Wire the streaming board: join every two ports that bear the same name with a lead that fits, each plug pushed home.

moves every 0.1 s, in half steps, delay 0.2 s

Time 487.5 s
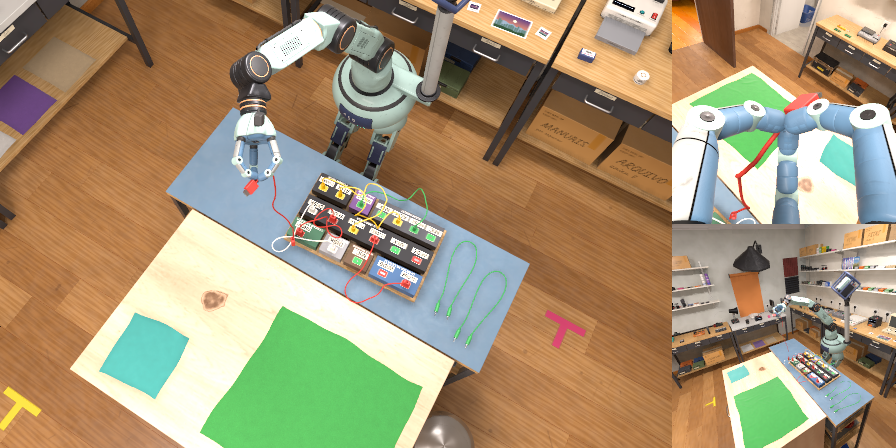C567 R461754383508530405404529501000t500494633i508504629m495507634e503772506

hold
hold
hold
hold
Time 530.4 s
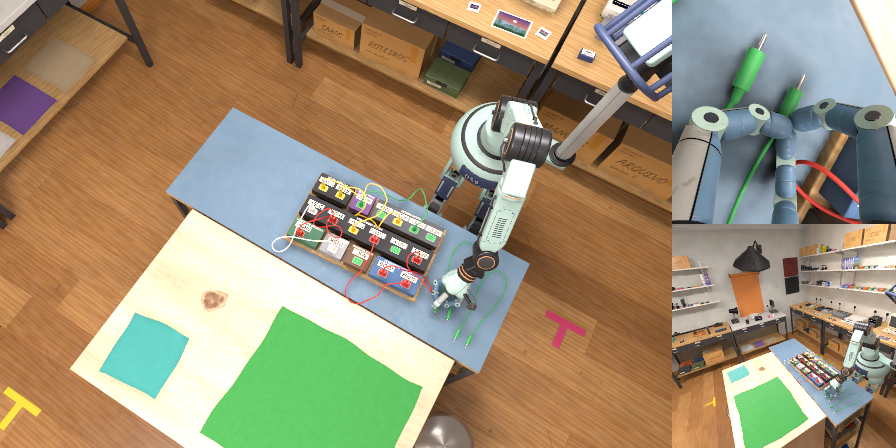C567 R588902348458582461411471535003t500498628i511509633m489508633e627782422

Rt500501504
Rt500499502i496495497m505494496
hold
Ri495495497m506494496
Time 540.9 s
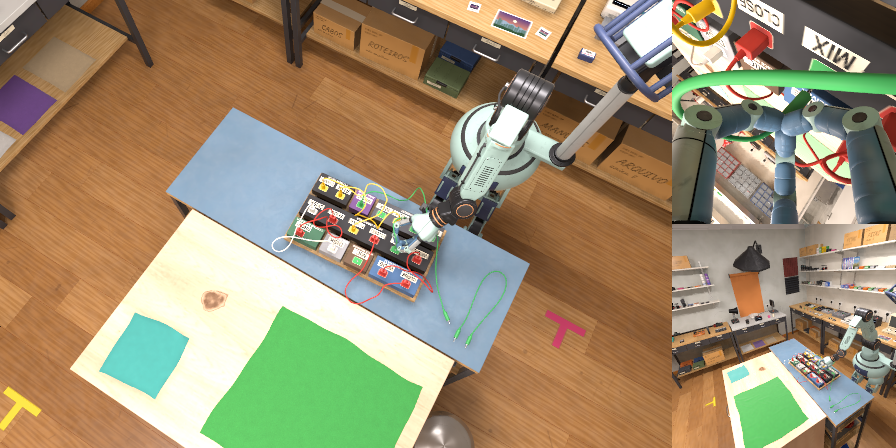C567 R554877390431567473559530425000t500492633i504503631m492506633e624764448

R503504500501498502500
R504508502505498503500
R505510503505500503500
R504510502505500503500
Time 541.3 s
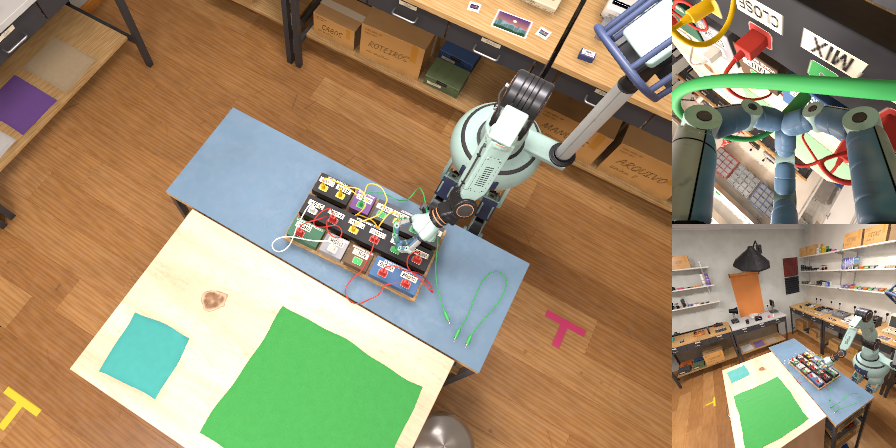C567 R555878391431567473560531426000t500492633i504503631m492506633e624764447

R503510500504500505500
R499510498
R498508497
R498506497
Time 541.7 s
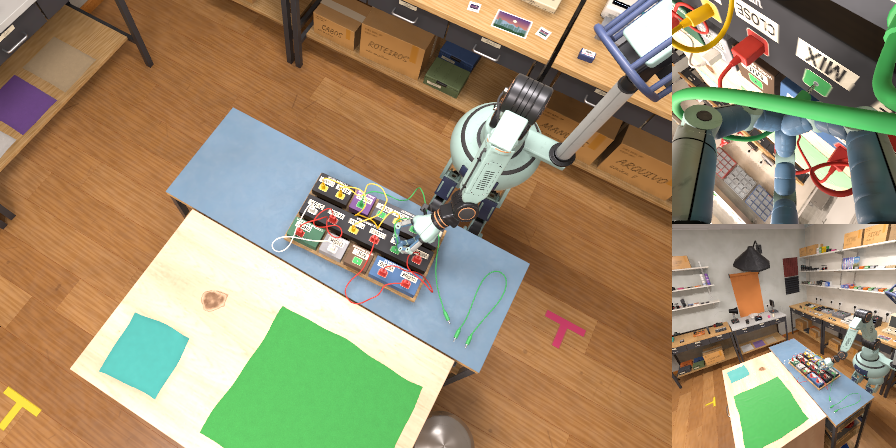C567 R555880391429566475559535427000t500492633i504503631m492506633e623765445

R499506498
R500508500
R501510502
R501512502t500519484i481488481m523486477
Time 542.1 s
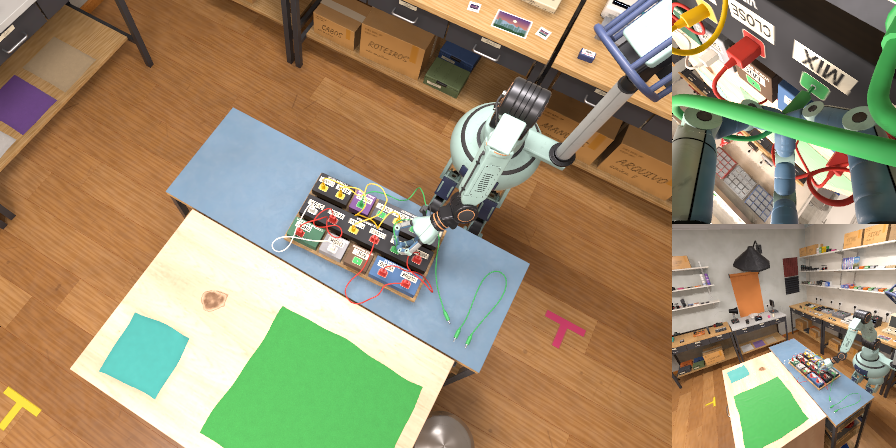C567 R555881390429566475558536427000t500491634i504503631m492506633e623766444

R501516502t500521482i479487478m525485473
R500516500t500523479i477486474m527483469
R501518502502500499500t500523478i476486472m528483467
R501520502
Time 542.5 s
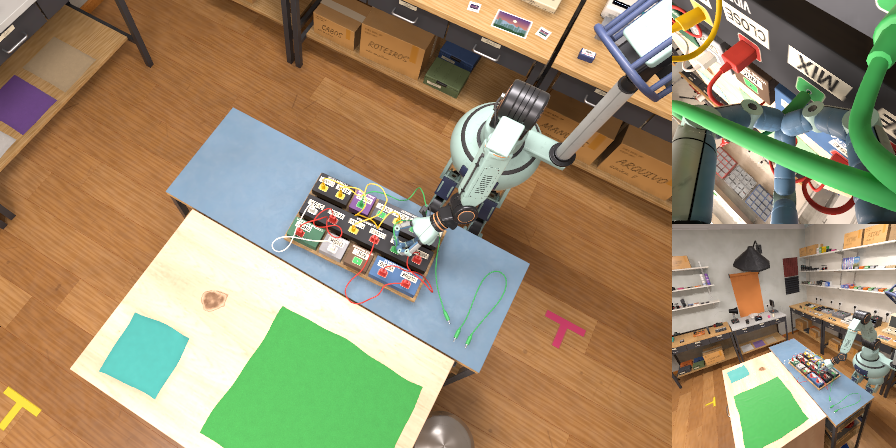C567 R555883390428565475558536427000t500491634i504503631m492506633e622767442

R500522500
R500518500
hold
R500518500
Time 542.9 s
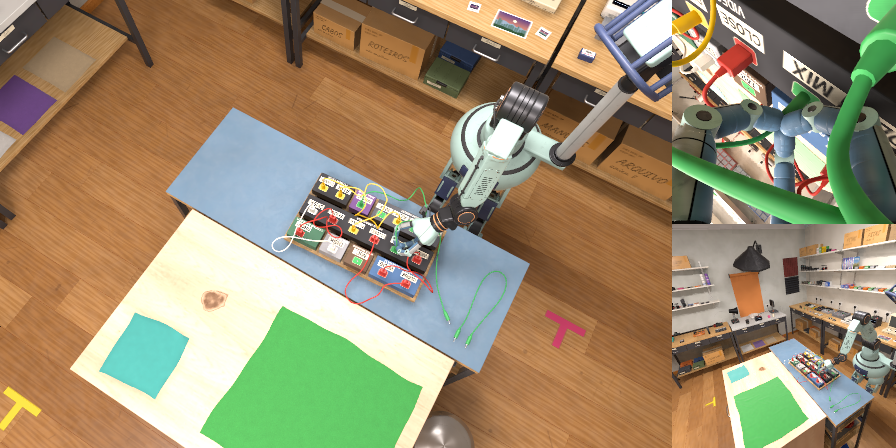C567 R555885391428565475558536427000t500491634i504503630m491506633e621768441

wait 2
R500508500
R500498500i477486473m528484468
R500496500t500517484i483490482m522487477
R502494499t500506493i496497495m510494491
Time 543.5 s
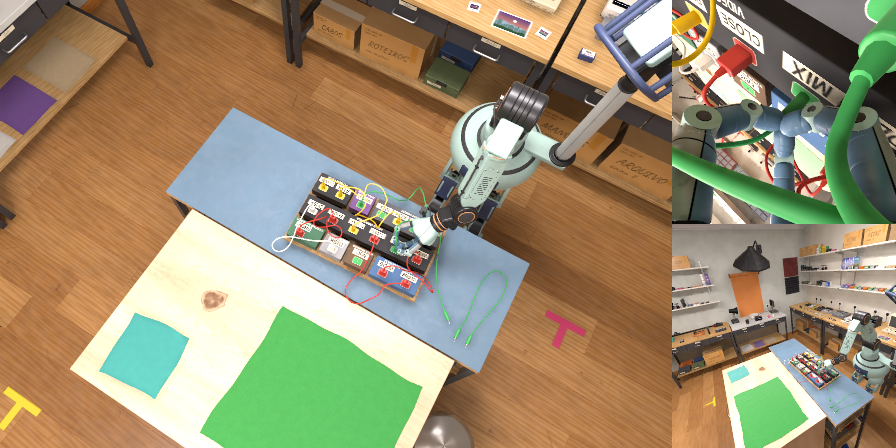C567 R555885391429565475558536427000t500491634i504503630m491505633e621768441

R503490500t500490499i512506502m493503499
R507488502t500488499i514507502m491505499
R512484506t500487500m489505500
R516480508t500491500i506503501m494503501
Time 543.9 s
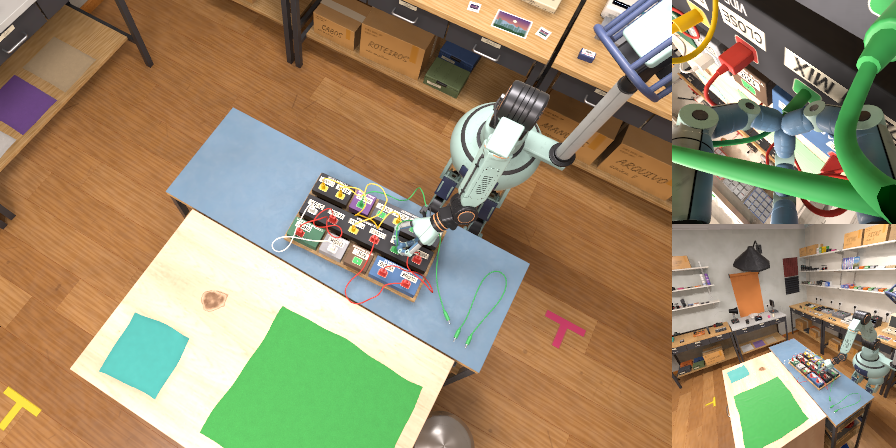C567 R556883391429566475558536427007t500487632i508505631m490506632e622767442

R523466510m498501500
R531454511
R544444514t500500501
R549440517499500498500
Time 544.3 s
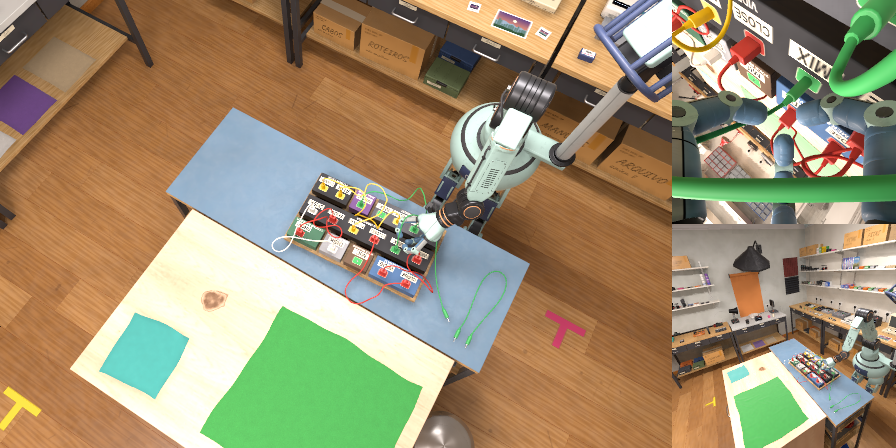C567 R560878392429566475558536427027t500476632i517510632m482510632e625764447

R542442508489502496500t500502500
R528450496477504490500t500502500
R519464488470506485500t500502499
R515476483470508481500t500502500
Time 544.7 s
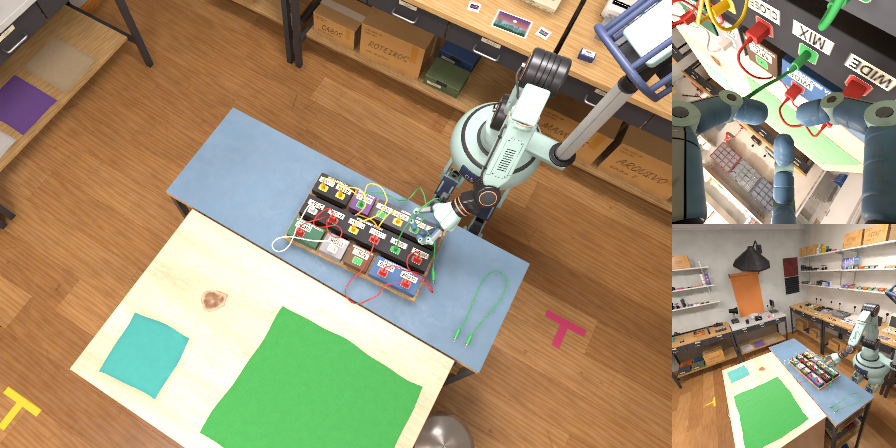C567 R569865394430566472559530425026t500477633i517510632m482510632e634757459

R516486478473510478500t500502500
R514492476474510477500
R513498475475510474500
R513500475475510474500
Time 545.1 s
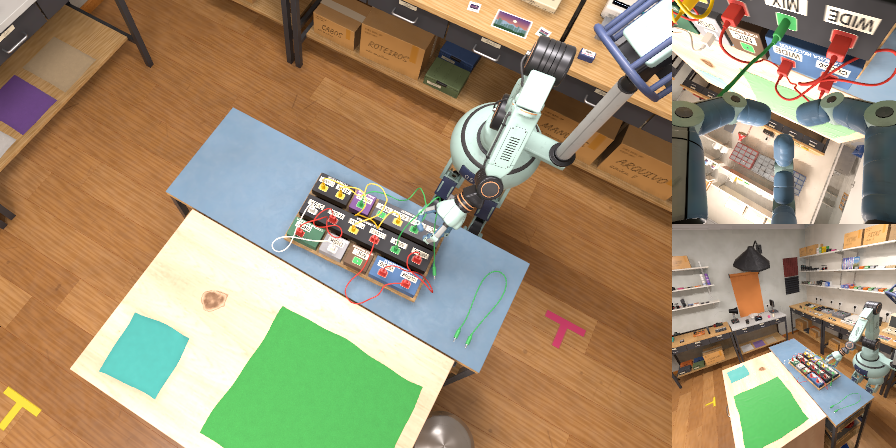C567 R573860390438568462556504417024t500480633i517510632m482510632e637754466

R512502473476510473500
R513504472479510470500
R512506470482510471500
R511508471482510471500
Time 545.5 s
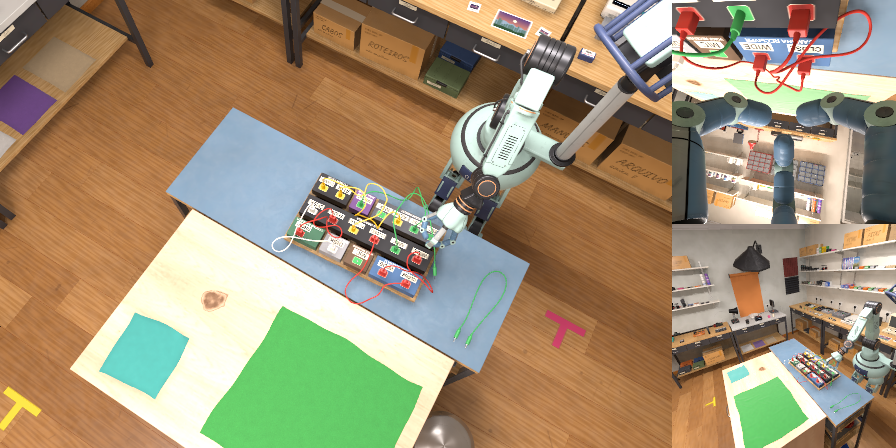C567 R576861384448572453547479415024t500480632i517510632m482510632e637754467

R512512470483512468500
R512512470484512470500
R509510473486508475500
R505508481490506480500
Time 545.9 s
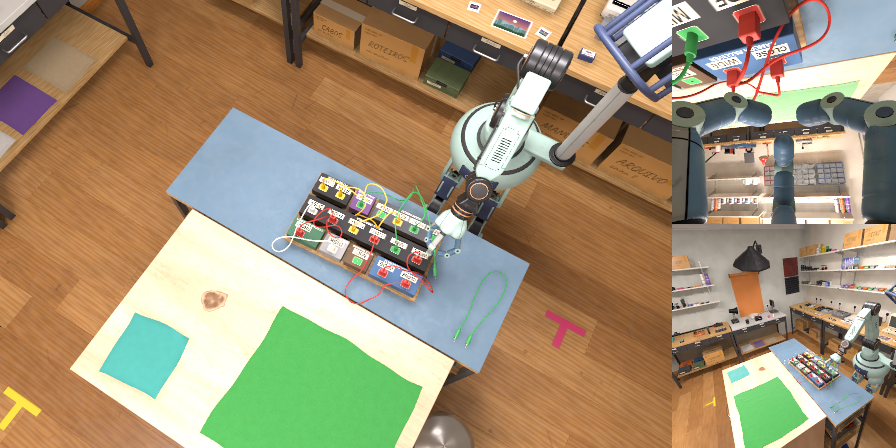C567 R579863377461576448533458415024t500480632i517510632m482510632e635755464

R506508485494506482500
R508508484495506481500
R509510475496510475500
R509514470495512468500
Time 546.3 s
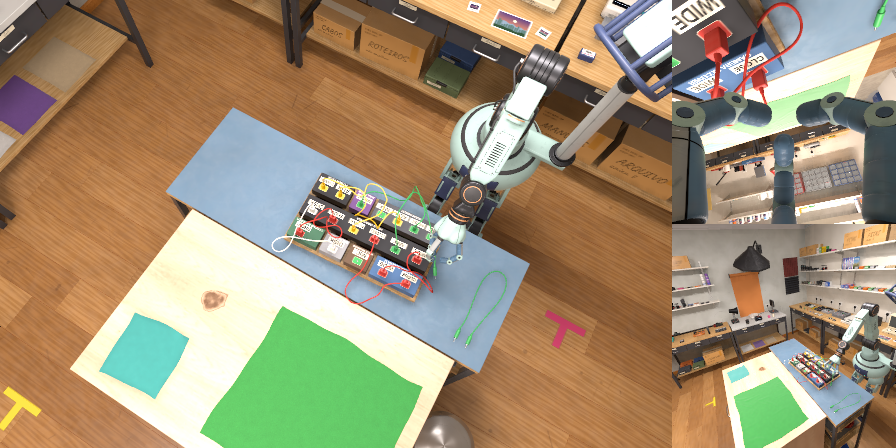C567 R581865373470577444521448417024t500480632i517510632m482510632e633757461

R511518469496512465500
R511520469496512465500
R510522467496514465500
R511524466498514466500
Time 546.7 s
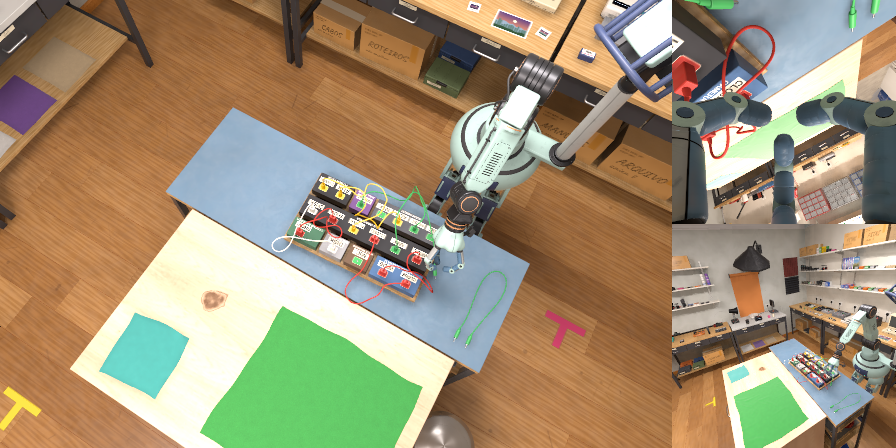C567 R583869367483581443501443418024t500480632i517510632m482510632e629759456

R511526466500512464500
R510526467500512464500
R510530467501512466500
R511534466504512466500
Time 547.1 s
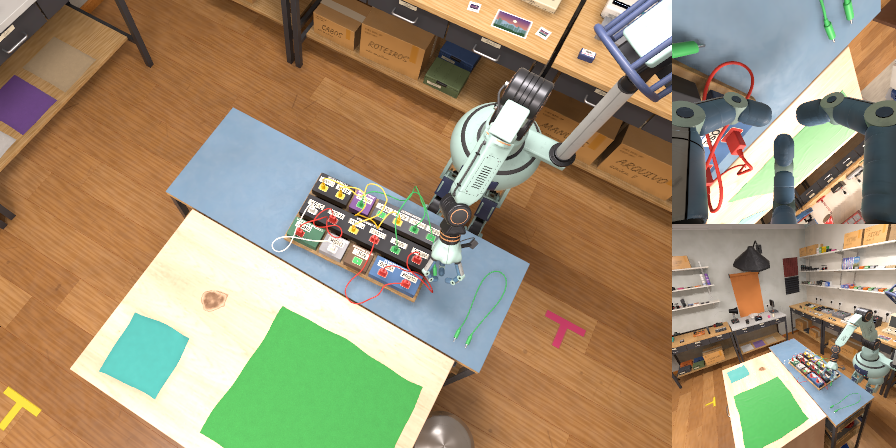C567 R586874360499583444478445419024t500480632i517510632m482510632e624764448

R511536466506512465500
R511540466507512467500
R511546466508510468500
R513550467509510470500
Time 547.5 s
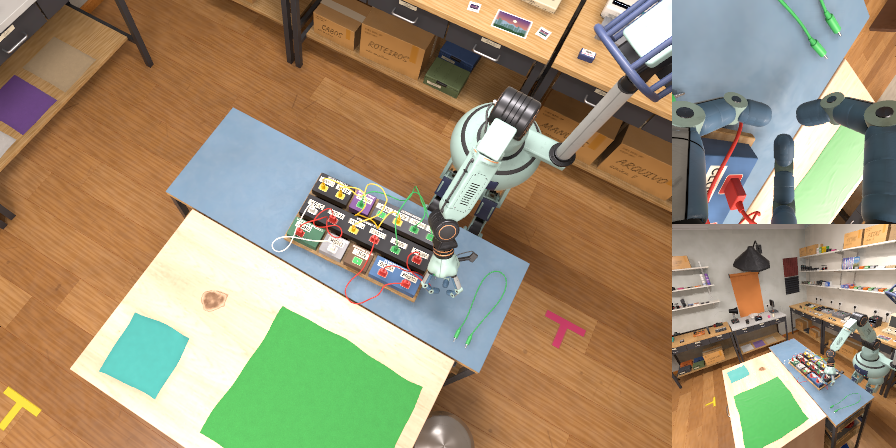C567 R589882352516583447458457420024t500480632i517510632m482510632e617771439

R509550475507506477500
R508542484505502486500
R504524492
R502506499502500499500
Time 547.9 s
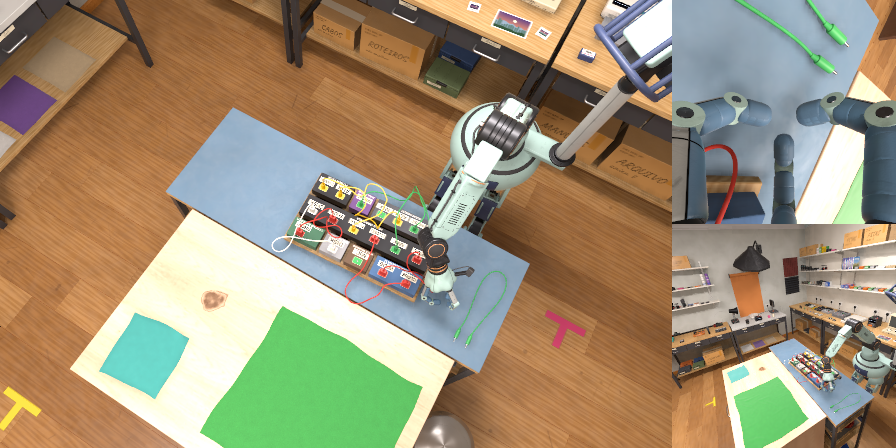C567 R592892346529582451446471421024t500480632i517510632m482510632e611781430

hold
R500500500
R498492501
R495464504497500502500
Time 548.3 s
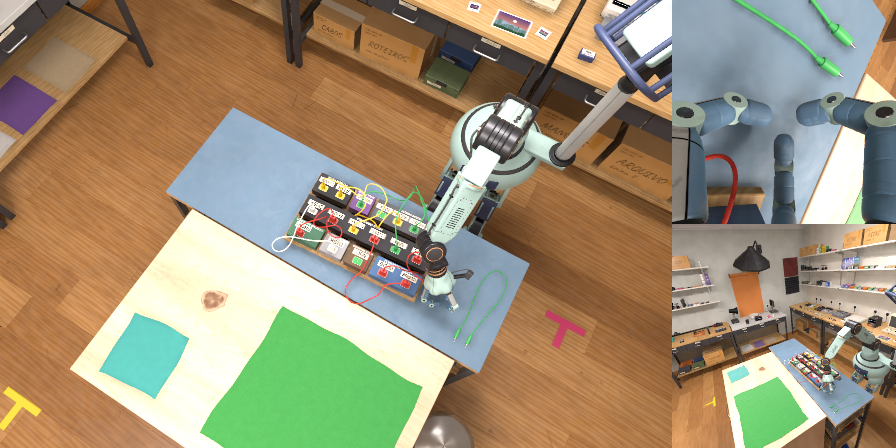C567 R592894346530582452446473420024t500480632i517510632m482510632e609784428

R492432509497498505500
R489410511501494507500
R488400507505492509500
R487404500511488511500
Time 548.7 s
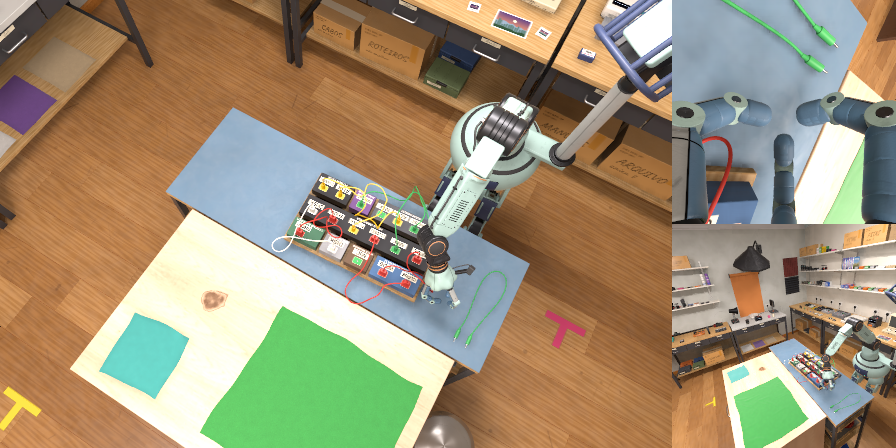C567 R591884347528582451447470420024t500480632i517510632m482510632e611780431

R491424495519486511500
R494474492519488508500
R500518490515492503500
R502522493
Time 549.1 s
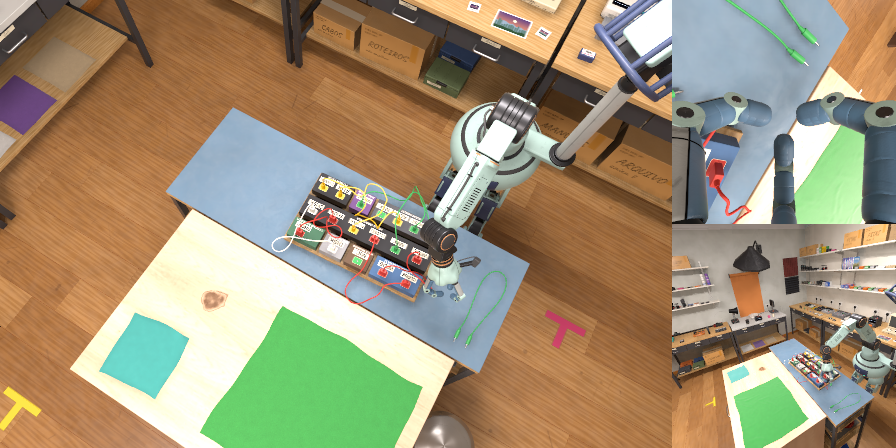C567 R589866347525589461457474413024t500480632i517510632m482510632e616773437

hold
hold
hold
R500498500t500498500i501501500m499501500
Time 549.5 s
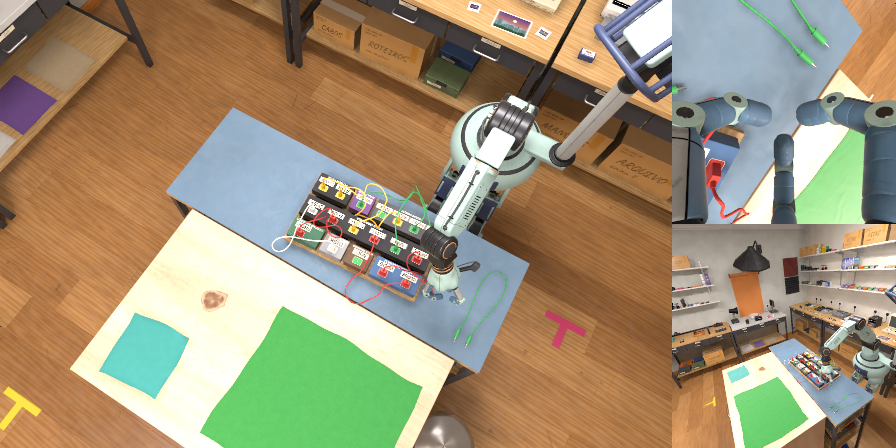C567 R589869347526591466459479411024t500480632i517510632m482510632e615776433

R500478503498500501500t500492500i506504500m494503500
R499452508495502504500t500493500
R494430525493506508500
R488418540496508511500
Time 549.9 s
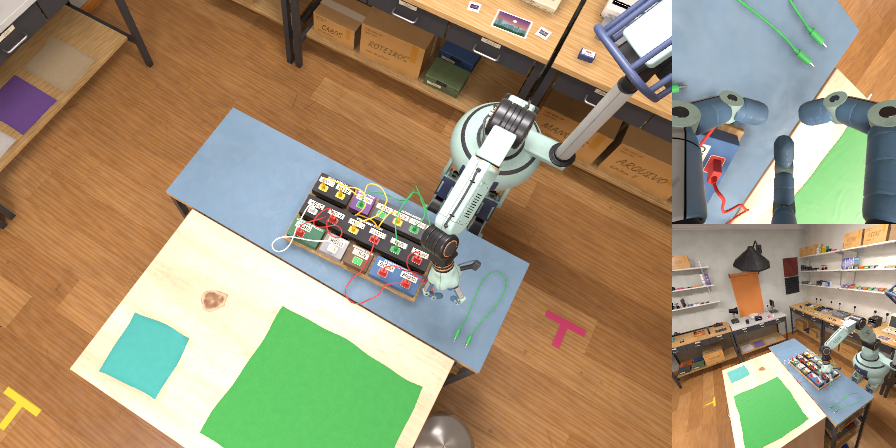C567 R589866347525590465459478412032t500475633i520512632m479512632e615775434

R483420556499512511500
R480430569502516509500
R477442581505518509500
R475452588507520509500
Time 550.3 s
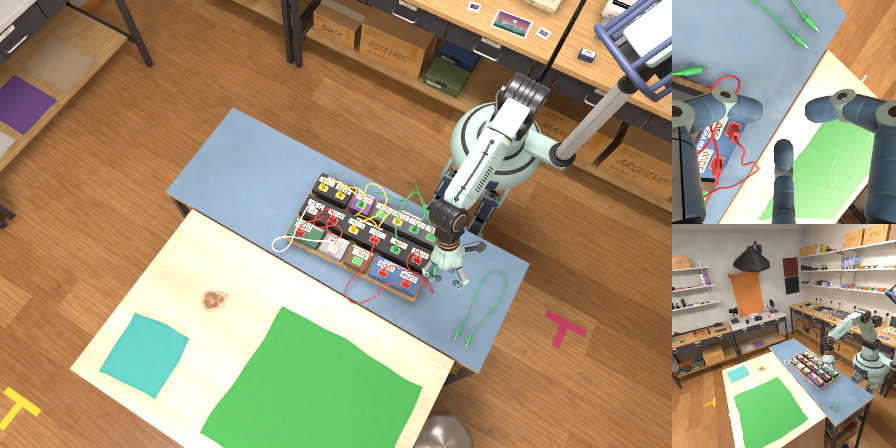C567 R586850357515591461454472416038t500473633i523513632m477513632e622765446

R473464592509522508500
R473474592511524507500
R472484593511524507500
R471490596512524506500
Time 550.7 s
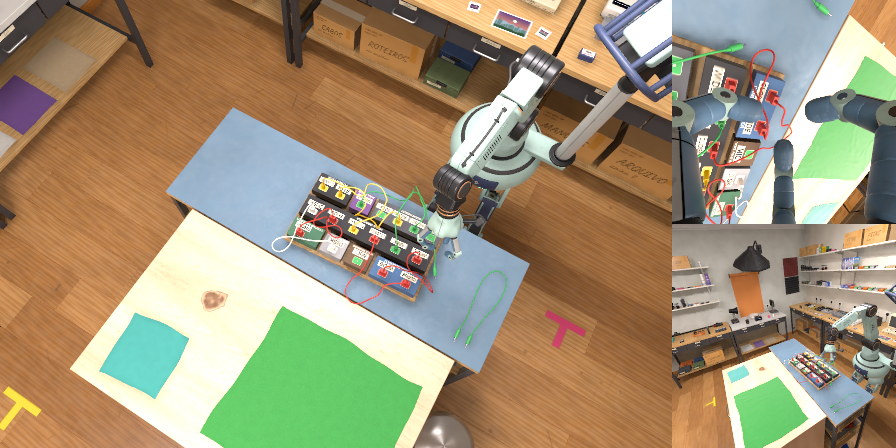C567 R580840376504593464443472423038t500473633i523514632m476513632e630757460

R472500598514526505500
R472508598514528505500
R470518595515528503500
R470528592518528501500
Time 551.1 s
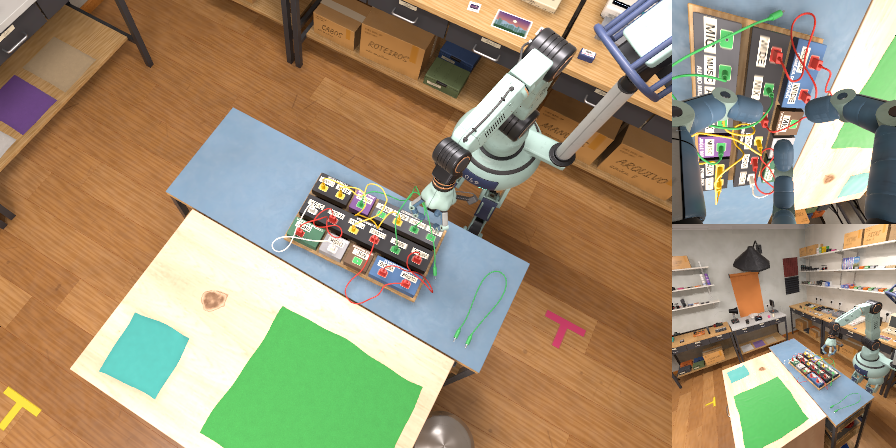C567 R574839397494596471431475433038t500473633i523514632m476513632e637754470

R472544588520528497500
R476556580522524493500
R479572567523520490500
R483582549523516487500
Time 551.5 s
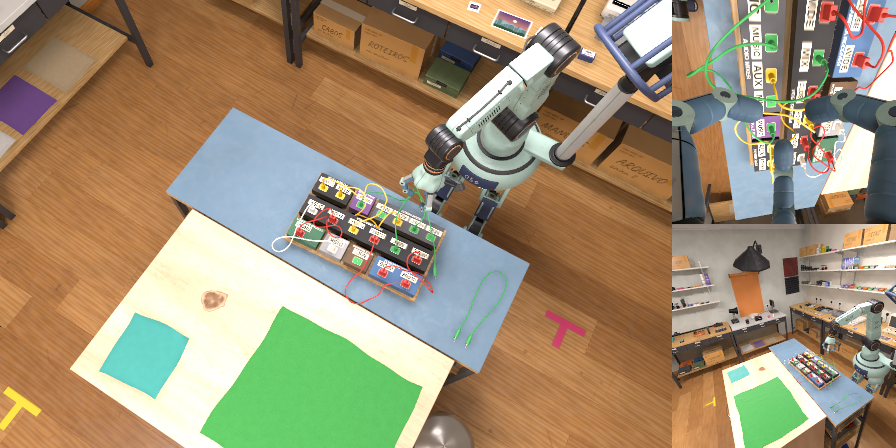C567 R568846417490598484418483445038t500473633i523514632m476513632e640753473

R489574529517510486500
R495562514511504489500
R499564506506502495500
R501572502
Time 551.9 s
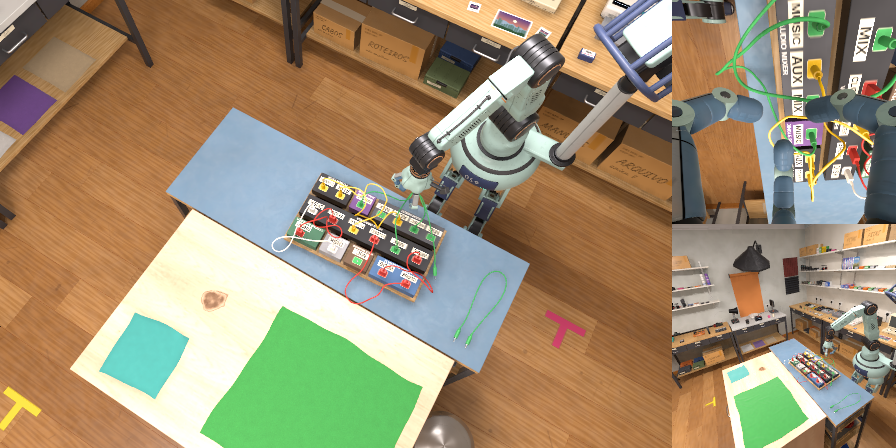C567 R565862426499600498412498452038t500473633i523514632m476513632e630756467

R500570500500500500500
R500558500
R500534500
hold
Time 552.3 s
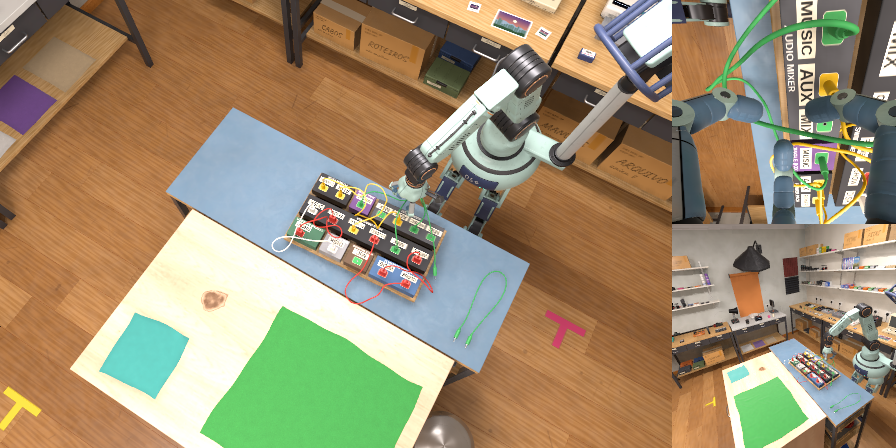C567 R565877427501600501412501453038t500473633i523514632m476513632e622759462

hold
Rt500506500i496498500m504498500
hold
Rt500505500i496498500m504498500
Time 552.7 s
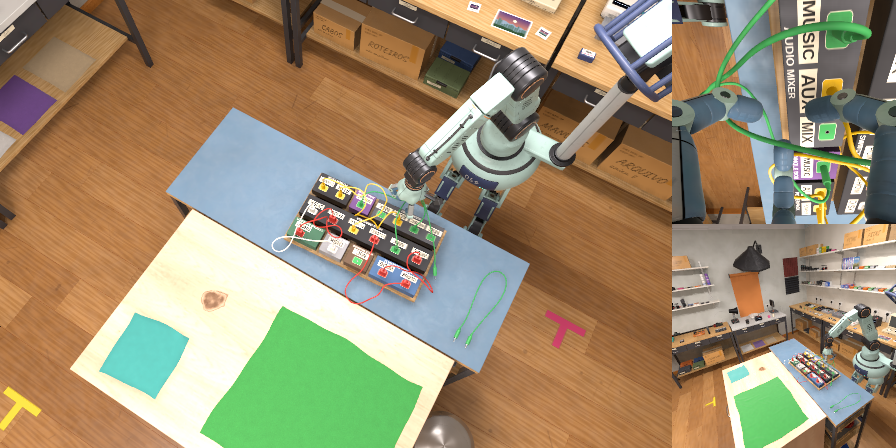C567 R565879427500600500412500453038t500473633i523513632m477513632e620760460

Rt500503500i496497500m504498500
Rt500502500i496497500m504498500
Rt500503500i496497500m504498500
Rt500503500i496498500m504498500
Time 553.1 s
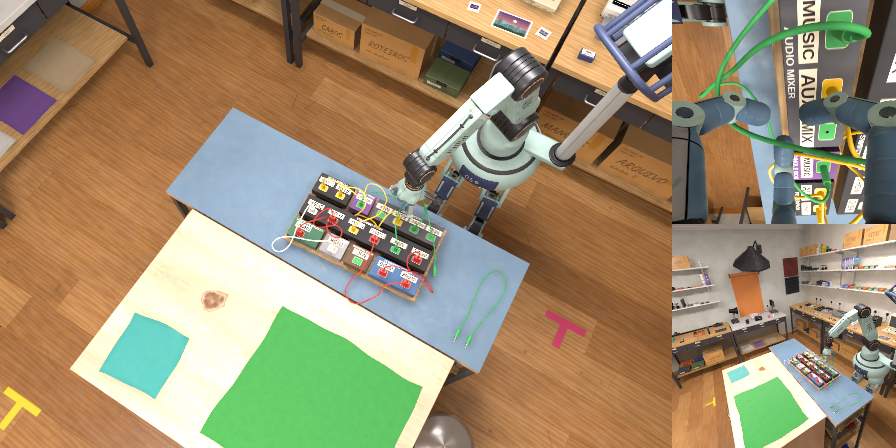C567 R565879427500600500412500453027t500479633i519511633m481511632e620760460

Rt500504500i496498500m504498500
Rt500504500i496498500m504498500
Rt500504500i496498500m504498500
Rt500504500i496498500m504498500
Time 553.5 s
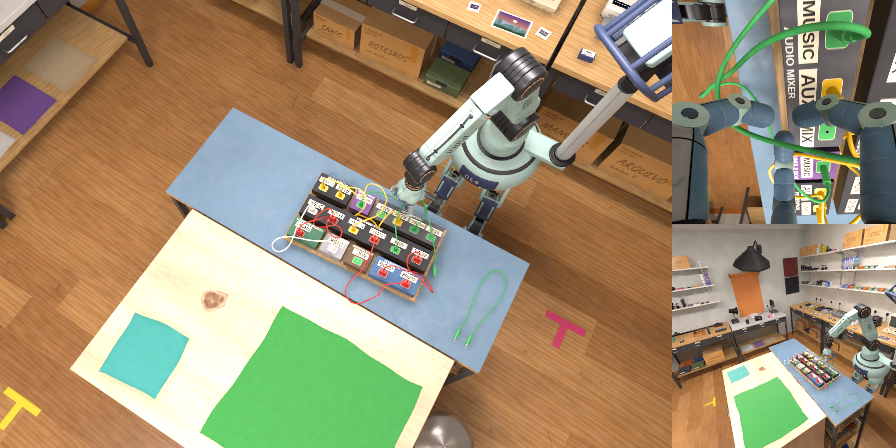C567 R565879427500600500412500453016t500484633i514508633m486508632e620760460

Rt500504500i496498500m504497500
Rt500505500i496497500m504497500
Rt500505500i496497500m504497500
Rt500505500i495497500m504498500
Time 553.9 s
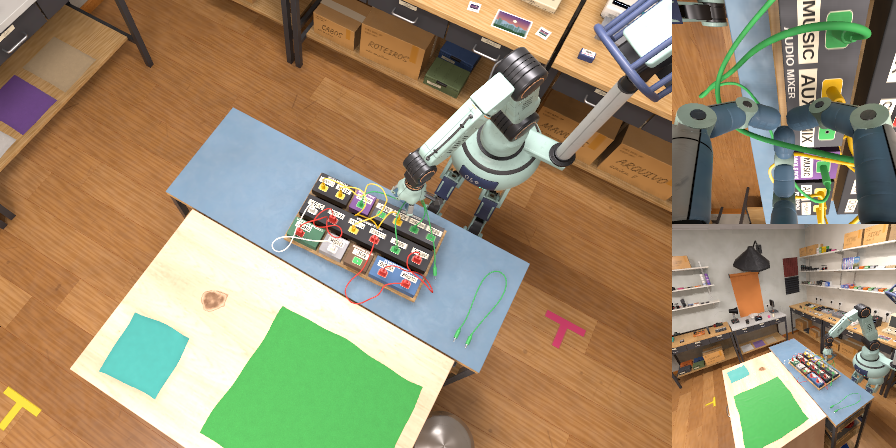C567 R565879427500600500412500453006t500489633i509505633m491505633e620760460

Ri498499500m502499500
R500496500t500503498i496498497m504498497
R500470500t500503497i495497496m505497497
R500448500
R500462500t500507495i491495493m509495493
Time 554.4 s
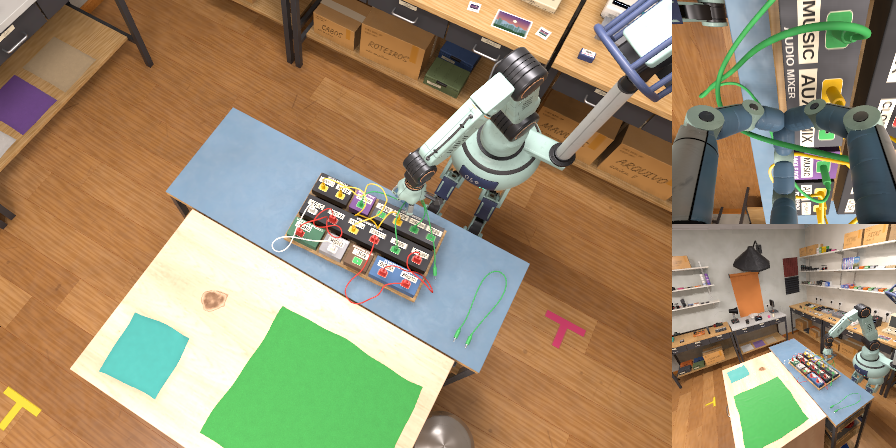C567 R565879426500600500412500453000t500492634i507504634m493504633e620760460

R500486500t500515488i481489481m519489482
Rt500522480i473484468m526485469
Rt500521480i473484467m526485468
Ri473485468m526485469
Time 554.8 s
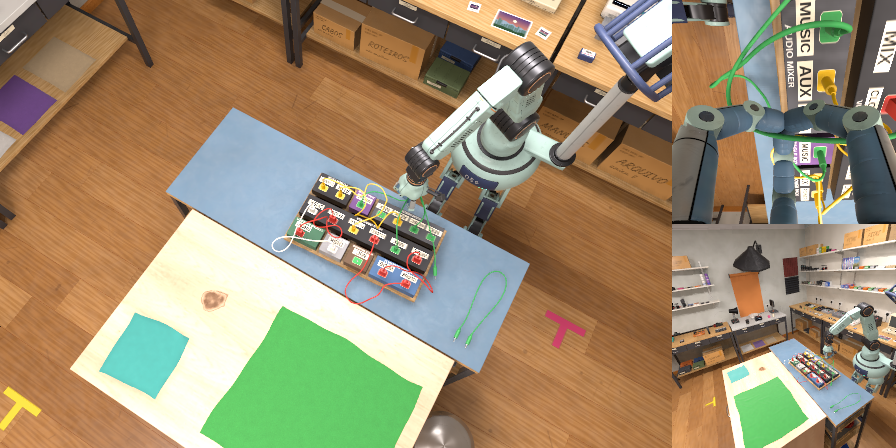C567 R565872427500600500412500453000t500494632i506503633m495503632e624758463

R505488496500504500500
R514468489500508500500
R524446479500514500500
R535430470500520500500
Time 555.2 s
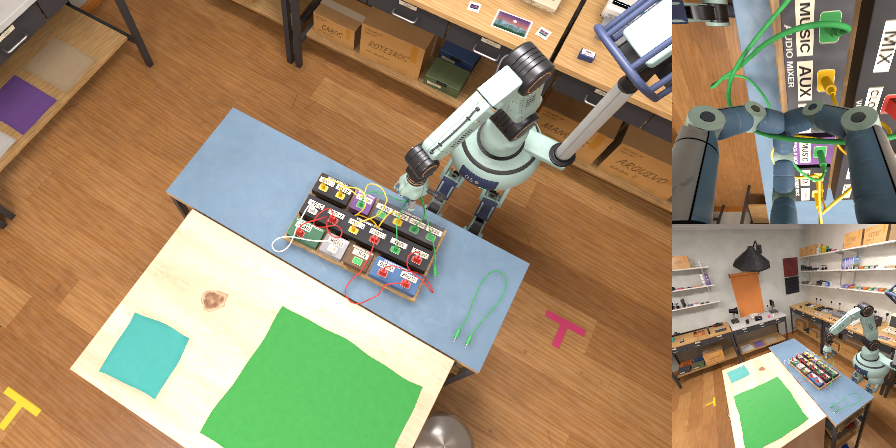C567 R565871426500600500411500454000t500494632i505503632m495503632e624758463

R540420461500524500500
R544420455500524500500
R542424450502524499500
R542428444502524499500
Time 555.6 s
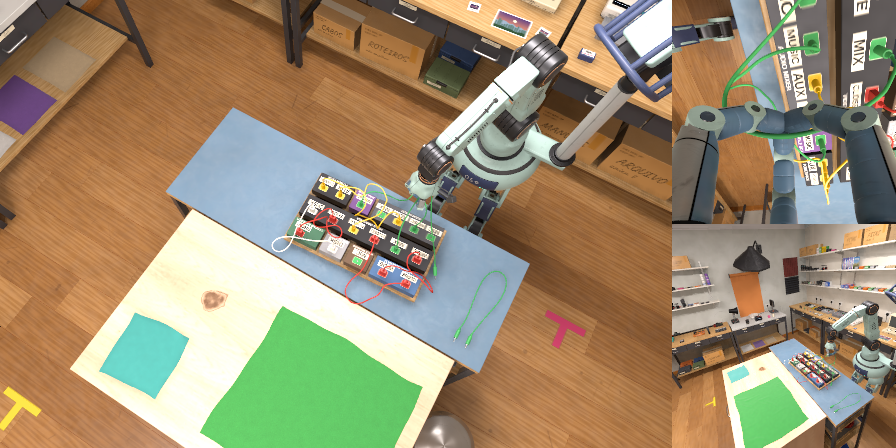C567 R572857420500600500406500466000t500494632i505503632m495503632e633755468

R540434438499524498500
R538436432499526498500
R537442428499524498500
R536446423500524500500
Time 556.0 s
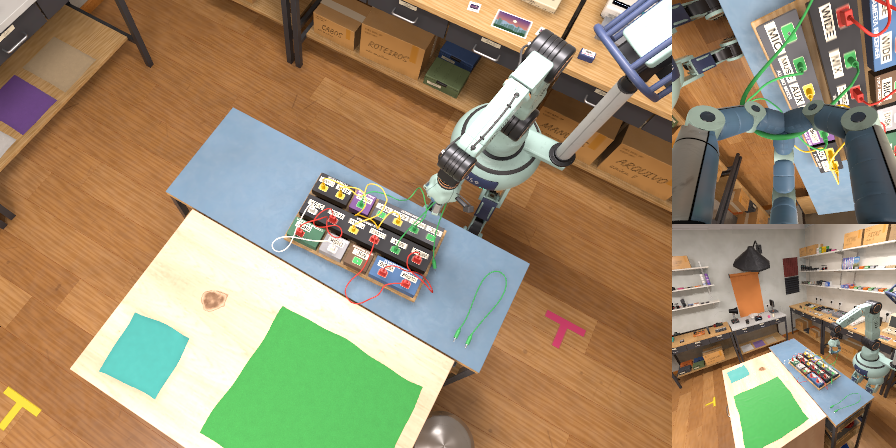C567 R581841408500600501401500484000t500494632i505503632m495503632e637754469

R538452419500524500500
R540460415499524498500
R538470412497524500500
R537478408498524501500
